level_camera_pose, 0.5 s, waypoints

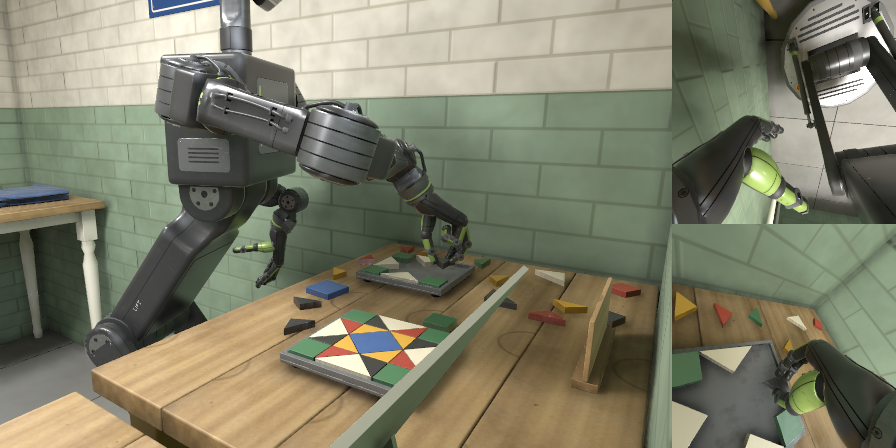R 213 261 914, 1 100 0, 99 -1 14, 17, tips 15 31 124, 24 62 125, 6 64 125, -10 42 56, -22 42 51. L -233 380 1230, -89 46 1, -45 -87 -21, 96, tips 15 12 123, 21 -106 124, 4 -106 125, -13 -107 122, -28 -104 102. Base. Camera 1135, 0 21 98, 100 0 0
R553565478501600500599499514017t500500500i500500500m500500500r500500500l500500500 L442595557411546501455413479096t500500500i500500500m500500500r500500500l500500500 B500500500

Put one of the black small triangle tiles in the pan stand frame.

R541567472501600500598499518002t501510497i499495498m500494498
